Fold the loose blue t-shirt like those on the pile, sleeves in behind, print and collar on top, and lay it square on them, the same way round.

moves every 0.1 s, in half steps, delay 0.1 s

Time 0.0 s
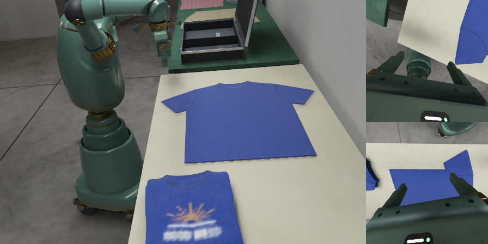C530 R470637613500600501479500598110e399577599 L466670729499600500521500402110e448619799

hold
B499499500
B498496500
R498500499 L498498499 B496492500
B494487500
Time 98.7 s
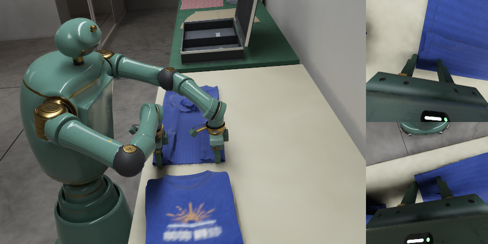C530 R461714548501600509502491600048e449657472 L516714545500600509502491600049e476652600

R498508499
hold
hold
hold
R499506502 L499506502503500499497
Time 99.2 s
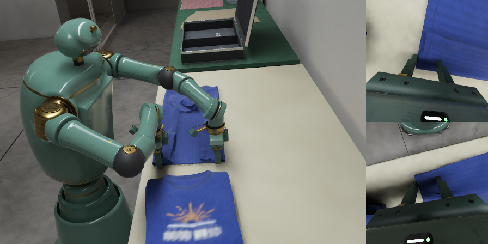C530 R461714548501600508502492600048e449658472 L516714545500600508502492600049e476651601

R500504504502500501490 L500506504503500499490
R500504504504500500490 L500506507504500500500
R498504506504500500490 L499504509504500500495
R498504506504500500497 L499504509506500499500
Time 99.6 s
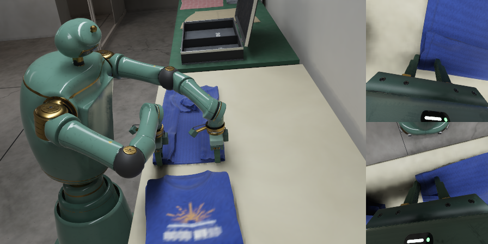C530 R461714549500600509502491600038e449658472 L516714545500600509502491600039e476651601

R500504507504500500496 L500504507506500499494
R500504504506500502500 L500504507506500502500
R500504504507500500492 L500504507506500502493
R500504507506500499500 L500504507506500499500
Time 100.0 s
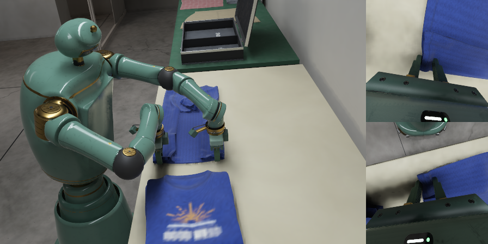C530 R461714550500599513502487599021e449659472 L516714547500599513502487599022e476651600

R500504507504500500495 L500504507506500499494
R498504506506500502500 L500504507507500500500
R500504504507500500493 L500504507507500500494
R500504504507500500500 L500504507507500500500
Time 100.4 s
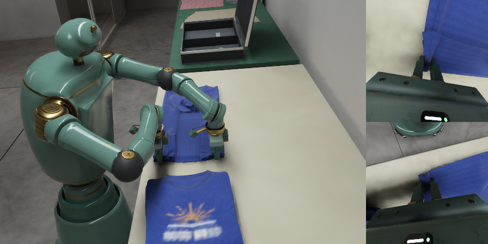C530 R461714551500599517502483599011e448660471 L516714548501599517502483599012e475651598

R500504504507500500500 L498504506507500500500
L500504504
R499504502
hold
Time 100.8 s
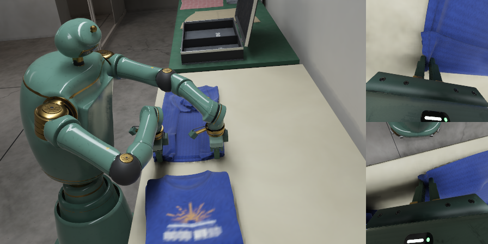C530 R461714551501598520502480598011e446662469 L515714548501598520502480598011e474651596

R499504502500500500494 L501504503502498501494
R499504502502500501494 L501504503502498501494
L499504502500500500500
R499504502500500500500
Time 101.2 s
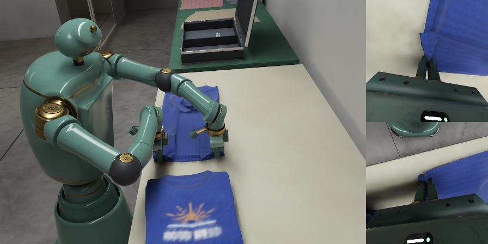C530 R461714551500598521502479598006e446662469 L516714548500598521502479598007e473651595

hold
hold
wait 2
R499494502 L501496503
R500484504497500501500 L501486506498500499500
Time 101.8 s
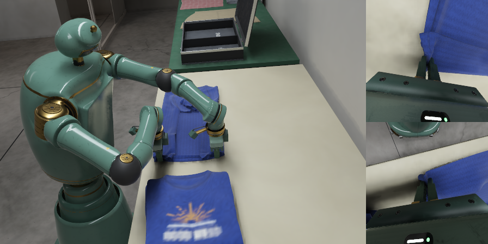C530 R461714551501598521502479598006e446662469 L516714548500598520502480598007e474651596

R499476509 L502474508
R500468512497500501500 L500466512497500501500
R500464512497500501500 L500464512497500501500
R502460516496500500500 L500460514496500500500
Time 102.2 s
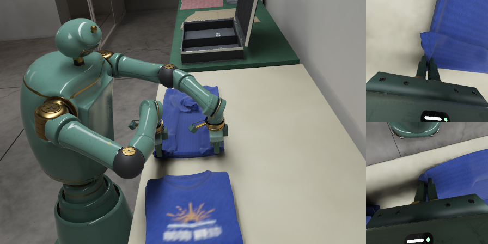C530 R461708553500598519502481598006e449658471 L516709550501598519502481598006e476648600

R501458517496500500500 L500458519494500501500
R500456522494500501500 L500454522494500501500
R501454524493500500500e522458536 L499454523494500501500
R503452525493500500500 L501452524493500500500
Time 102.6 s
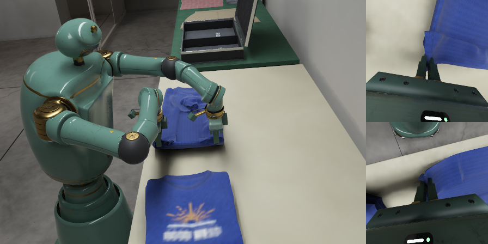C530 R461699557500599515502485599006e453649476 L516700554501599515502485599007e480643608

R500452529493500500500 L500452529493500500500
R501454532493500500500 L501454532493498500500
R500458533493500500500 L500458533494500501500
R502462534494498501500 L502460534494500501500
